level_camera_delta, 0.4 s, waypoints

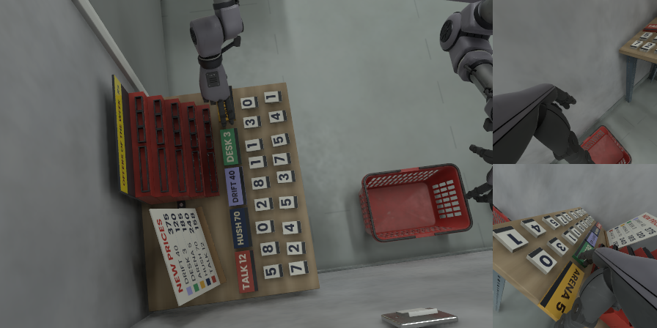R -77 1074 443, -4 100 1, 21 2 -98, 96, tips 15 -6 124, 28 128 112, 5 128 120, -11 33 67, -26 31 63. L 549 915 186, -6 98 18, 3 -18 98, 96, tips 15 12 123, 26 -105 124, 5 -106 125, -16 -106 122, -40 -102 103. Base. Camera 1101, 0 98 22, 100 0 0

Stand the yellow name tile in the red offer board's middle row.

R501514503t500500500i500500500m500500500r500500500l500500500 L500500500
